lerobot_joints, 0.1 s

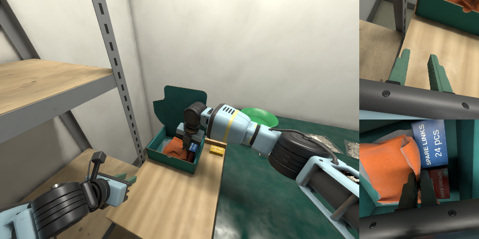R joints 105 19 -78 67 76 -82 77, 635 -100 47, 7 13 -99, -51 -85 -15, 7. L joints 67 43 -51 136 28 -81 45, 480 129 101, 65 -30 -70, -42 -91 0, 30. Torso joints 358. Base. Head -8 36. Camera 218 -12 525, 80 -11 -59, -14 -99 0
{"right_j1.pos": 105.3, "right_j2.pos": 18.6, "right_j3.pos": -78.4, "right_j4.pos": 66.6, "right_j5.pos": 76.4, "right_j6.pos": -82.0, "right_j7.pos": 77.3, "right_grip.pos": 6, "left_j1.pos": 66.8, "left_j2.pos": 43.2, "left_j3.pos": -51.2, "left_j4.pos": 136.4, "left_j5.pos": 27.7, "left_j6.pos": -80.6, "left_j7.pos": 45.3, "left_grip.pos": 27, "t1.pos": 358.1, "forward.pos": 0.0, "left.pos": 0.0, "turn_left.pos": 0.0, "pan.pos": -7.9, "tilt.pos": 36.1}

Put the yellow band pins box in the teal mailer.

{"right_j1.pos": 105.5, "right_j2.pos": 18.9, "right_j3.pos": -78.9, "right_j4.pos": 67.0, "right_j5.pos": 76.8, "right_j6.pos": -81.7, "right_j7.pos": 77.4, "right_grip.pos": 17, "left_j1.pos": 66.7, "left_j2.pos": 43.2, "left_j3.pos": -51.2, "left_j4.pos": 136.3, "left_j5.pos": 27.7, "left_j6.pos": -80.5, "left_j7.pos": 45.3, "left_grip.pos": 27, "t1.pos": 358.6, "forward.pos": 0.2, "left.pos": 0.0, "turn_left.pos": 0.0, "pan.pos": -7.8, "tilt.pos": 36.1}
